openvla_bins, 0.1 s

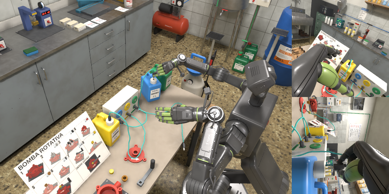R 59 -147 1621, -91 35 21, -11 28 -95, 2, tips 5 35 122, 16 60 124, 7 45 63, -10 44 56, -22 42 51. L 103 52 1113, -48 -11 87, 88 -13 46, 96, tips 15 12 123, 21 -106 124, 4 -106 125, -13 -107 122, -28 -104 102. Base. Camera 1180, 4 -75 -66

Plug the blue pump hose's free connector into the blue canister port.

127 129 130 128 128 128 0 128 128 128 128 128 128 128 128 128 128 128 128 128 128 128 128 128 128 128 128 128 255 128 128 128 128 128 128 128 128 128 128 128 128 128 128 128 128 128 128
